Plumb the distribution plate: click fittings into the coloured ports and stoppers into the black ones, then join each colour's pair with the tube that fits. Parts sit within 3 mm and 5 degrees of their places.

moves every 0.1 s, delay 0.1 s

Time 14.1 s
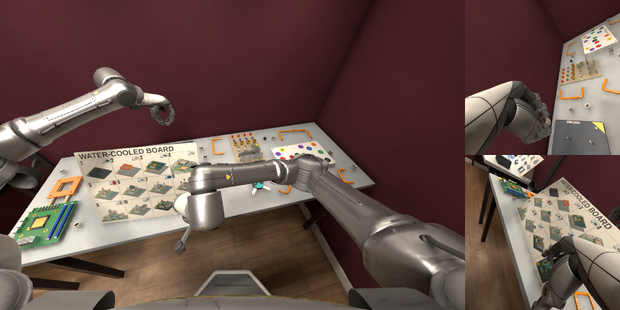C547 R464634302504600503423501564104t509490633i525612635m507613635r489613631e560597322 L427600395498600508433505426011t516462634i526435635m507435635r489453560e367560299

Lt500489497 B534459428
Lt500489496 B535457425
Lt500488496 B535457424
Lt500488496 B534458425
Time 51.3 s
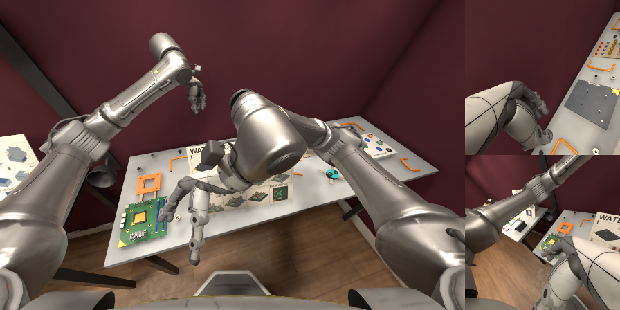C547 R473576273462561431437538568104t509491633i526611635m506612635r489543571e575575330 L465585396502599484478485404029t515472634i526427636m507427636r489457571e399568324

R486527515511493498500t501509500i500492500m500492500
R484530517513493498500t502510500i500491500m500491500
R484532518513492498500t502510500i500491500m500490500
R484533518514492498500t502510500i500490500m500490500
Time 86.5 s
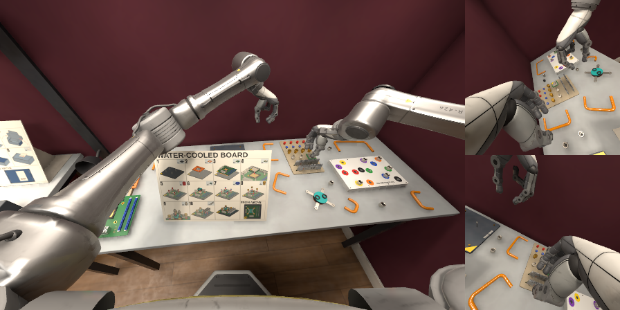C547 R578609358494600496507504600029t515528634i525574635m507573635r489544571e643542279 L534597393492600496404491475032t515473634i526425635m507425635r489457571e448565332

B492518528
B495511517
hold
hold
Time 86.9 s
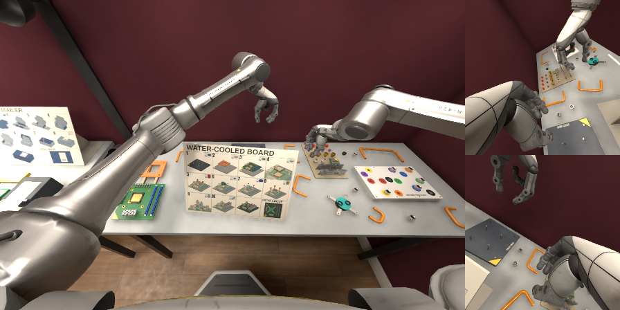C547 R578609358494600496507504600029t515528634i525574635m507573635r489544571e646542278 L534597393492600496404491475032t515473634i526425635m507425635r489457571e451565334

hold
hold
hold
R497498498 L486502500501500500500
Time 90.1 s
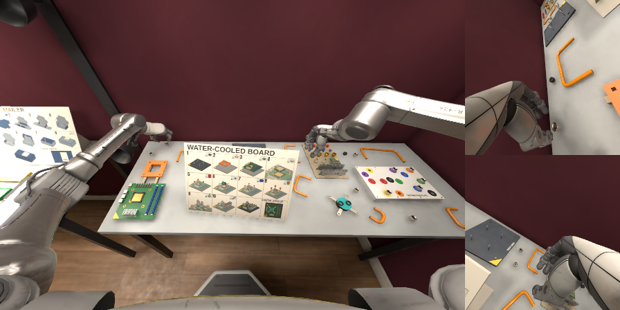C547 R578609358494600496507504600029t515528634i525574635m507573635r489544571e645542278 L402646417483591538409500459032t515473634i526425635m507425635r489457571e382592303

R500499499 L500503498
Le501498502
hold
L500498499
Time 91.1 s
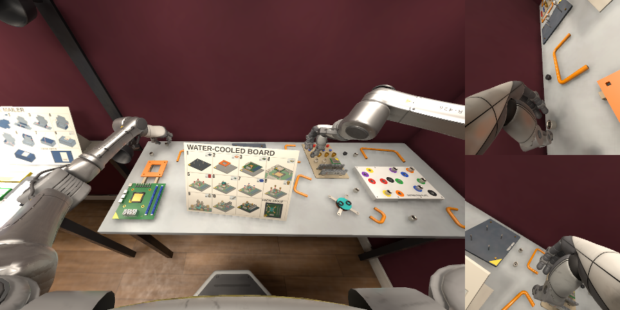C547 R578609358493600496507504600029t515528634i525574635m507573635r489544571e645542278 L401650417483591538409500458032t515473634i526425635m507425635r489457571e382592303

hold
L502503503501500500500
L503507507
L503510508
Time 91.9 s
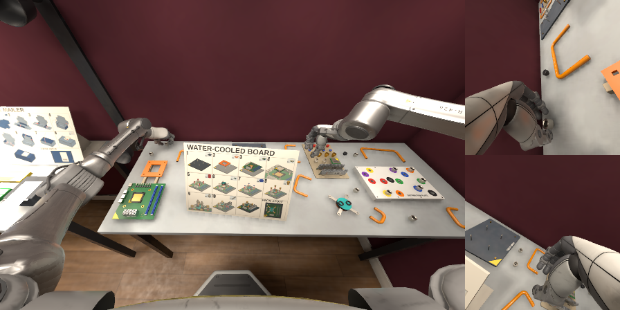C547 R578609358494600496507504600029t515528634i525574635m507573635r489544571e645542278 L402656421483591539409500458026t515471634i526428635m507428635r489457571e389593307

L500503500t501496500i500505500m500505500
Lt501496500i500505500m500505500
Lt501496500i500505500m500505500
Lt501496500i500505500m500505500
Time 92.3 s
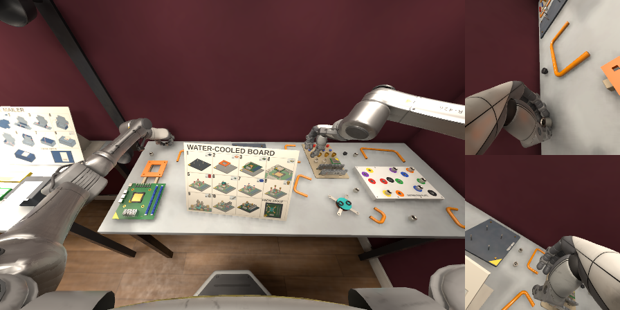C547 R578609358493600496507504600029t515528634i525574635m507573635r489544571e645542278 L402657422483591539409500458015t516466634i526434636m507435636r489457571e391593309

Lt500501500i500501500m500503500
Lt500495499i499502499m500502499
Lt501489497i499504498m500503498r500499497
L499500498t501485496i499506498m500505497r500500497
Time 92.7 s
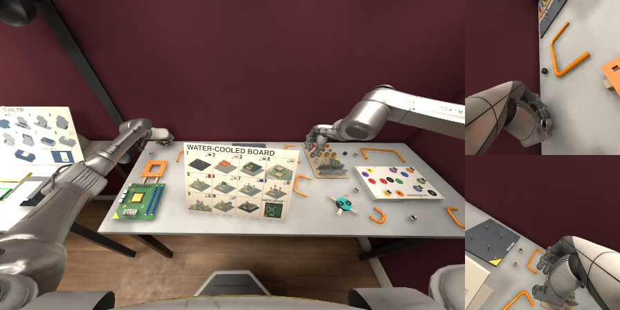C547 R578609358493600496507504600029t515528634i525574635m507573635r489544571e645542278 L402657422483590539409500458013t516465634i526436635m507437636r489457570e390593309

Lt501487496r500500497
Lt501487496i499507498m500506497r500500497
Lt501488497r500500497
Lt501488497i498508498r500499497
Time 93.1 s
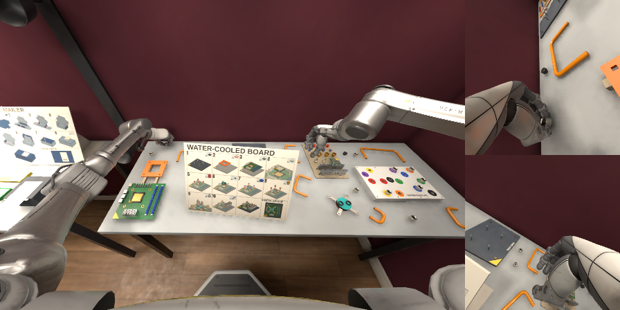C547 R578609358493600496507504600029t515528634i525574635m507573635r489544571e645542278 L401658422483590539409500458012t516464634i526435635m507437635r489456566e390593309

Lt501488496r500499497
R495499501 L500494496t501487496r500499497
R486498503500499499500 L500484492t501487496r500499497
R475496507500499497500 L500471488499496499500t501487496
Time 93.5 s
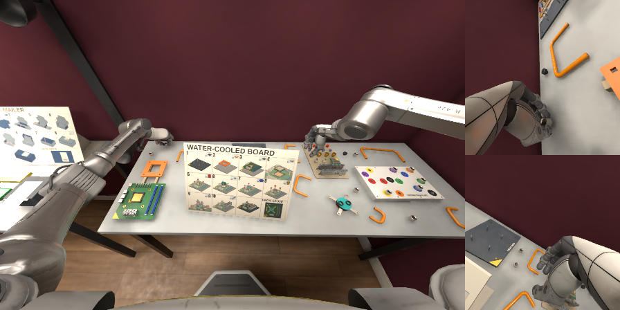C547 R576609359494600496507504600029t515528634i525574635m507573635r489544571e644543280 L401655420482590539409500458012t516464634i526436636m507437635r489455562e387593307

R463495511500498497500 L502461485498491496500t501488496r500499499
R457495513500498496500 L507458483497487494500t501488496m499505498r500499499
R455495514501498496500 L515459483496484494500t501487496
R454494515501498496500 L524463483496483494500t501487496
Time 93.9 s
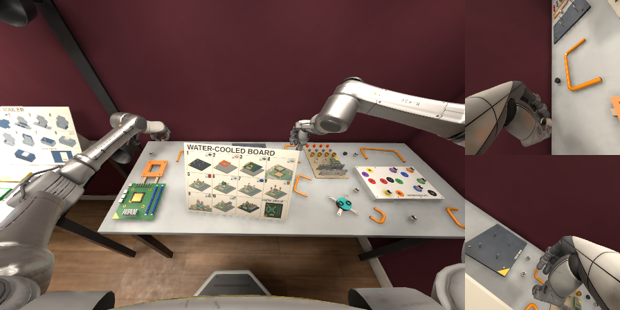C547 R562608364499600496505504600029t515528634i525574635m507573635r489544571e638547292 L404640414482593533416503445012t516464634i526436636m507437635r489454560e379591301

R454495515500498496500 L531468483496483493500t501488496
R454495514500497496500 L534471483496483493500t501488496
R454495514501497496500 L536471484495483493500t500488496
R456495513501498496500 L536472484495483493500t500488497
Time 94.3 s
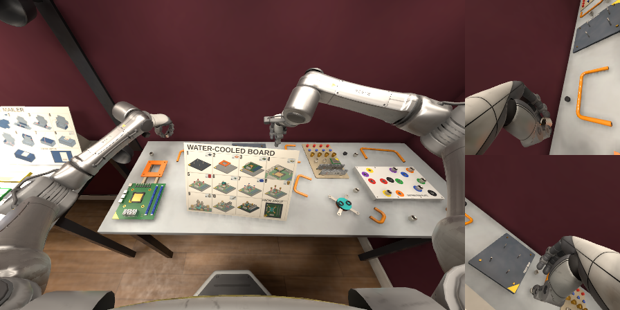C547 R542606371505600496501504600029t515528634i525574635m507573635r489544571e622549310 L417627407484596523434506426011t516464634i526436636m506437635r489454560e377592297

R461495512501498497500 L536472484496483494500t500488497
R468495510501498497500 L536472483496483494500t500488496
R477496507 L536471483495483494500t500488496
R487498503 L535472484495484494500t500488496
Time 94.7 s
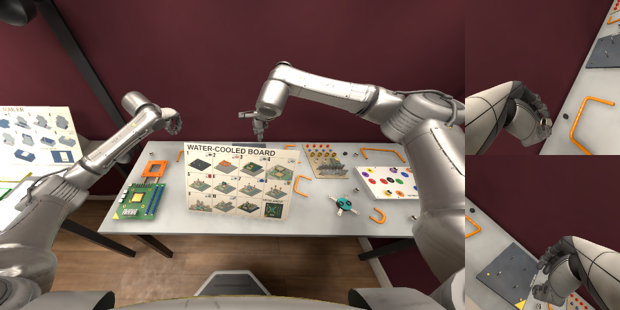C547 R526604377510599496499504600029t515528634i525574635m507573635r489544571e606549322 L432615399488599513455506411012t516464634i526436636m506437635r489454560e381595300

R495499501 L533474485496485494500t500488496i499508497
L528478487497488495500t500488496
L520484490497491497500t500488496
L512490494498494498500t500488497
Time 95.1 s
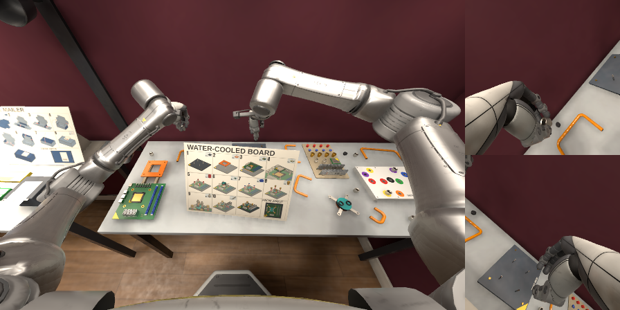C547 R524604378510599497499503600029t515528634i525574635m507573635r489544571e602549324 L445605393494600506475504403011t516464634i526436636m506437635r489454560e388595306

Lt500488497
L501499499t500488497
Lt500488496
Lt500488496
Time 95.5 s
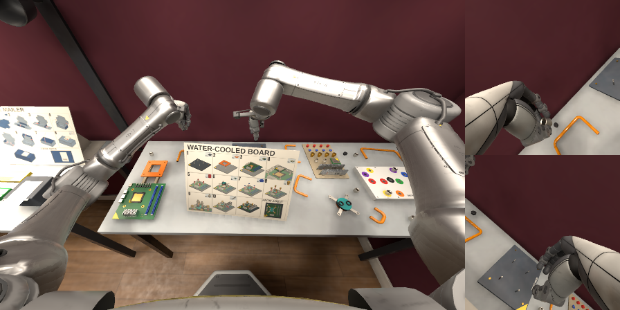C547 R524604378510599497498503600029t515528634i525574635m507573635r489544571e602549324 L447604393495600504479503402011t516464634i526436636m506437635r489454560e391595308

Lt500488496
R501499498 Lt500488497
R502499498 L501498499t500488497
Lt500488497
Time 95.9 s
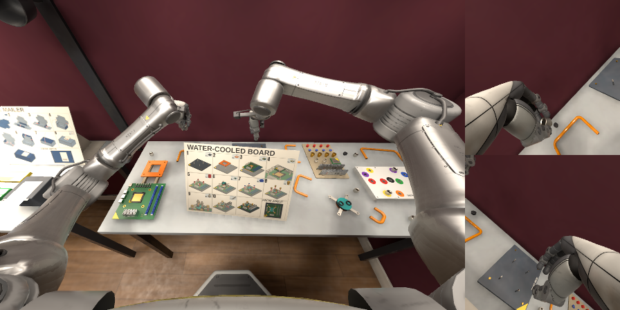C547 R524604378510599497498503600029t515528634i525574635m507573635r489544571e602549324 L447604393495600504479503402012t516464634i526436636m506437635r489454560e391595308

R502499499 L501499499t500488496
Lt499488496
Lt499488496
Lt499488497m500504499
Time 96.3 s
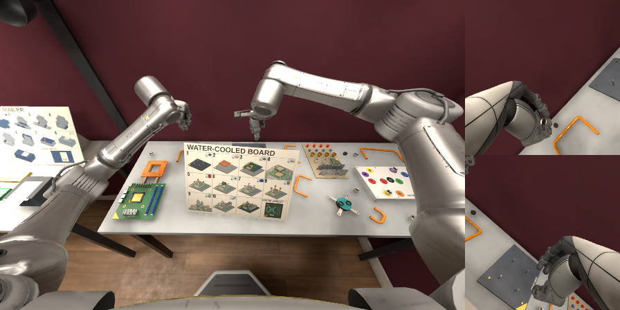C547 R525604378510599497498503600029t515528634i525574635m507573635r489544571e603549324 L447604393495600504479503402011t516464634i526436636m506437635r489454560e391595308

Lt499488497 B499496499
Lt499488496 B497489496
Lt499488496m500505498 B495480492
R504499498500500500500 Lt499488496 B492471489
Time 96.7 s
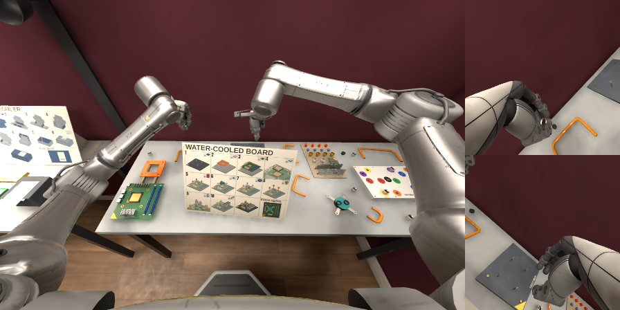C547 R525604377511599497498503600029t515528634i525574635m507573635r489544571e603549324 L448604393496600504479503402011t516464634i526436636m506437635r489454560e391595307

Lt499488496 B490462486
Lt499488496 B488455482
Lt499488496 B486448480
Lt499488497 B484444478
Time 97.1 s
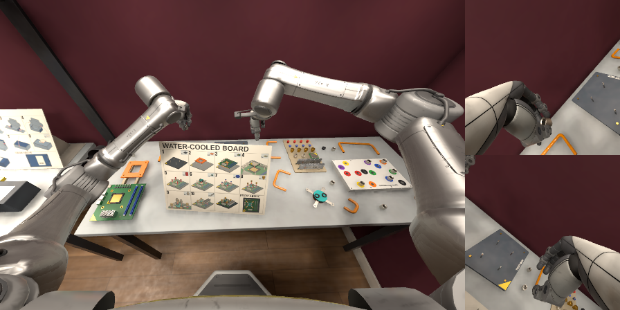C547 R525604377511599497499504600029t515528634i525574635m507573635r489544571e603549324 L448604393496600504479503402011t516464634i526436636m506437635r489454560e392595308

Lt499488497 B483439477
Lt499488497 B482436475
Lt499488496 B481433474
Lt499488496 B481433473
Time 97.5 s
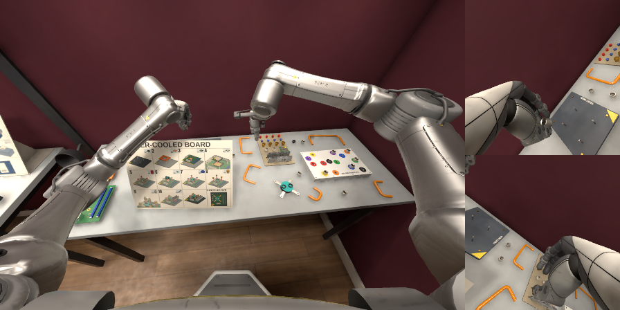C547 R525604377511599497499504600029t515528634i525574635m507573635r489544571e603549324 L447604393496600504479503402012t516464634i526436636m506437635r489454560e391595307

Lt499488496 B481434474
Lt499488496 B482436475
Lt499488496 B483439477
Lt499488496 B484443478
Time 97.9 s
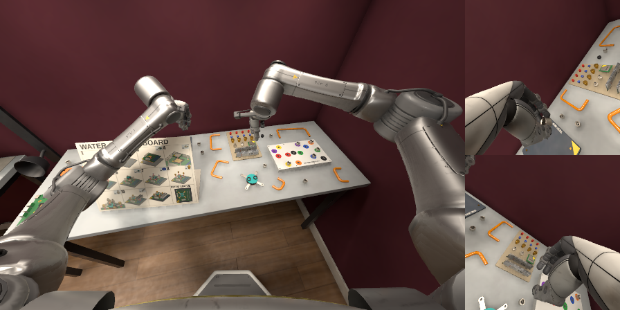C547 R524604378510599497498503600029t515528634i525574635m507573635r489544571e602549324 L447604393495600504479503402011t516464634i526436636m506437635r489454560e390595308

Lt499488497 B486449480
Lt499488497 B488456483
Lt499488497 B490464486
Lt499488496 B492472489
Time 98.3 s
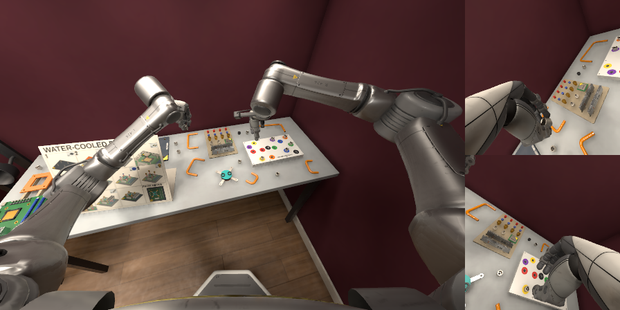C547 R524604378510599497498503600029t515528634i525574635m507573635r489544571e599549325 L447604393495600504479503402012t516464634i526436636m506437635r489454560e387595308

Lt499488496 B495481492
Lt499488496 B497489496
Lt499488496
Lt499488496
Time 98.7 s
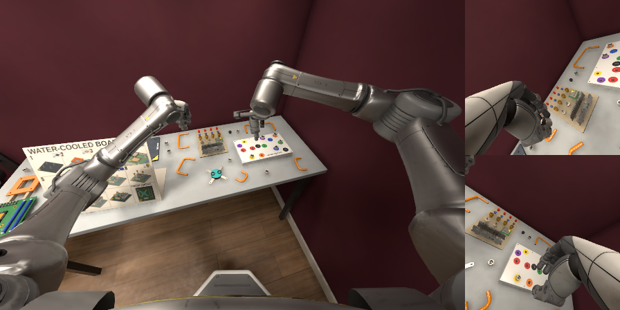C547 R524604378510599497498503600029t515528634i525574635m507573635r489544571e601549324 L447604393495600504479503402011t516464634i526436636m506437635r489454560e390595308

Lt499488496
Lt498488497
Lt498488497
Lt498488497
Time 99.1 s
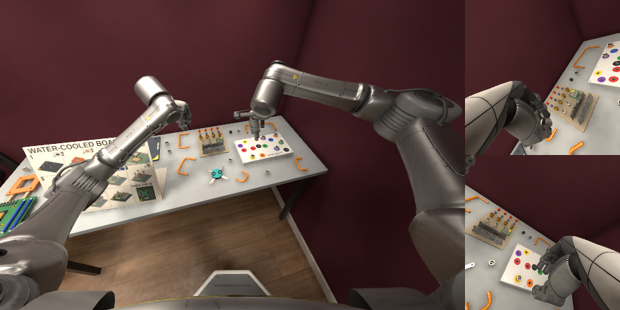C547 R525604378511599497498504600029t515528634i525574635m507573635r489544571e603549324 L447604393495600504479503402012t516464634i526436635m506437635r489454560e391595308

Lt498488496
L500499499t498488496
Lt498488496
Lt498488496
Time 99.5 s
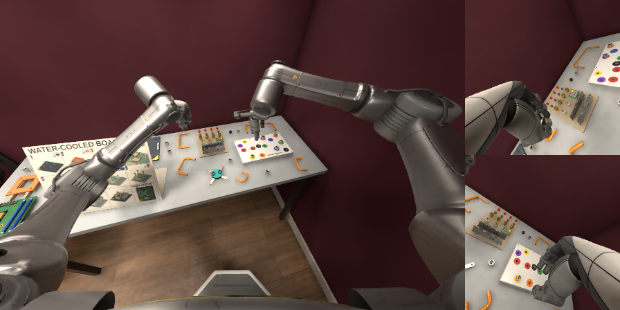C547 R525604378510599497498504600029t515528634i525574635m507573635r489544571e603549324 L447604393495600504479503402012t516464634i526436636m506437635r489454560e391595308

R504498502 L505501499501502501500t498488496
R511496509500501500500 L513506501501504502500t498488496
R521493518500503499500 L525512503502508503500t498488497
R529491526500504498500 L536517505503511505500t498488497
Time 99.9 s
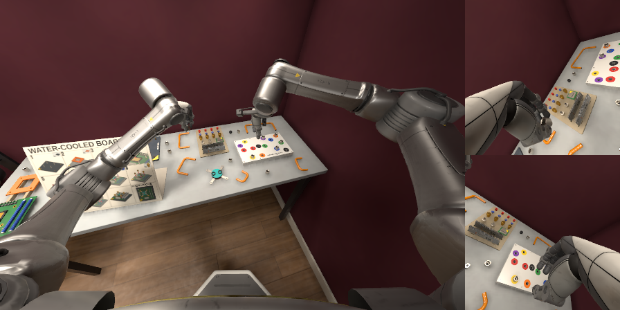C547 R528603381511599496500504600029t515528634i525574635m507573635r489544571e604549324 L451606394494600505474504403011t516464634i526436636m506437635r489454560e393595308

R533490529499504498500 L542520505504513506500t498488496
R532489528499503499500 L544522505504515506500t498488496
R527490523500503499500 L545522505504515505500t498488496
R519492517 L544522506504515505500t498488496
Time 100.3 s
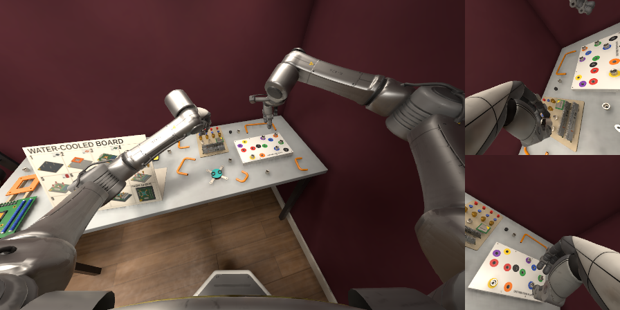C547 R541599393513599494505505600029t515528634i525574635m507573635r489544571e606546322 L468615396487598512455505411012t516464634i526436635m506437635r489454560e401598312

R511495510501502499500 L544522506504515506500t498488496
R505497503501501499500 L544522505504515506500t498488497
R501499499 L544522505504515505500t498488497
L543523505504515505500t498488497
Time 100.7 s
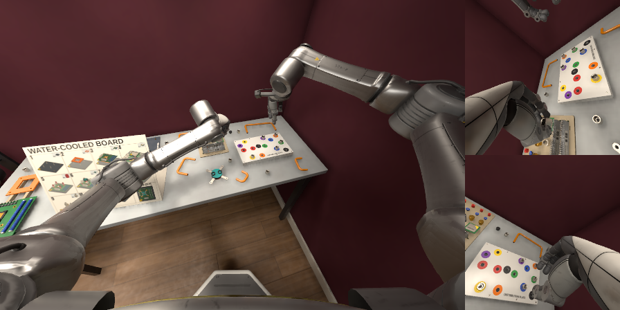C547 R545597397514599494507505600029t515528634i525574635m507573635r489544571e607545321 L487625399482596521436504423012t516464634i526436635m506437635r489454560e413599316

L543522506505515505500t498488496
L543522506505515505500t498488496
L541522505504514505500t498488496
L536521505503513505500t498488496
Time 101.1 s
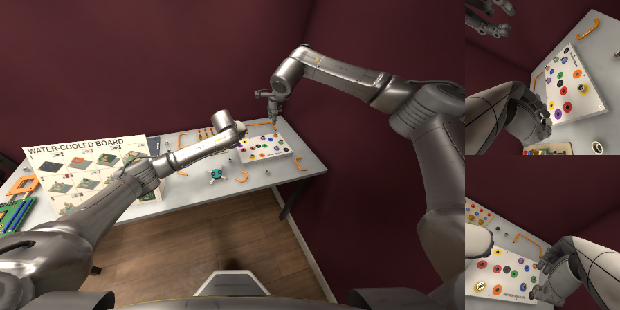C547 R545598397514599494507505600029t515528634i525574635m507573635r489544571e607545321 L506635403479593531420502440012t516464634i526436635m506437635r489454560e426599319

L527519503503510504500t498488496
L516517501502506502500t498488496
L506512500t498488497
L501505499t498488497
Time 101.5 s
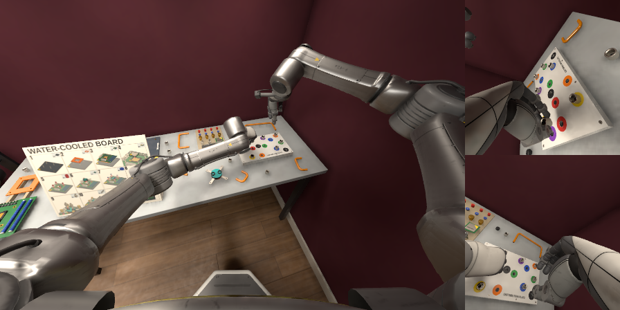C547 R545598397514599494507505600029t515528634i525574635m507573635r489544571e607545321 L517644404478591536413499450012t516464634i526436635m506437635r489454560e437600320

Lt498488496
Lt498488496
Lt498488496
Lt498488496
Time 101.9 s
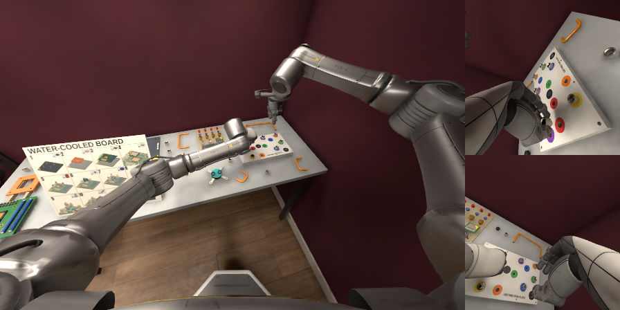C547 R545598397514599494507505600029t515528634i525574635m507573635r489544571e607545321 L517644404479591536413500450011t516464634i526436635m506437635r489454560e437600320

Lt498488497
R497498499 L498498499t498488497
Lt498488496
L498499499t498488496
Lt497488496
